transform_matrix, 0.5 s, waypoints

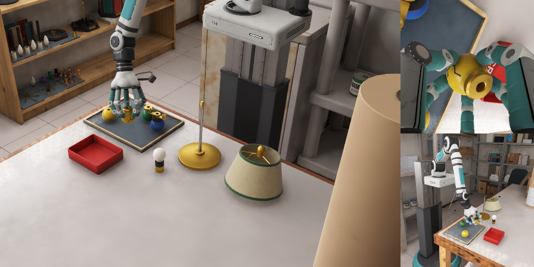R 573 -124 97, 33 36 -87, 88 -45 15, 47, tips 0 -31 146, 30 -10 146, 18 25 146, -18 25 146, -30 -10 146. Base. Camera 1581 910 1005, -67 -48 -57, -60 80 4
matrix: 0.336 0.883 0.329 0.573 0.819 -0.446 0.361 -0.124 0.465 0.148 -0.873 0.097; gripper: 0.047; thumb: 0.000 -0.031 0.146; index: 0.030 -0.010 0.146; middle: 0.018 0.025 0.146; ring: -0.018 0.025 0.146; little: -0.030 -0.010 0.146
base: 0.000 0.000 0.000

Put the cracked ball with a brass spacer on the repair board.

matrix: 0.381 0.856 0.348 0.577 0.799 -0.495 0.342 -0.147 0.465 0.148 -0.873 0.044; gripper: 0.032; thumb: 0.000 -0.013 0.137; index: 0.006 -0.002 0.133; middle: 0.003 0.005 0.133; ring: -0.003 0.004 0.133; little: -0.005 -0.003 0.133
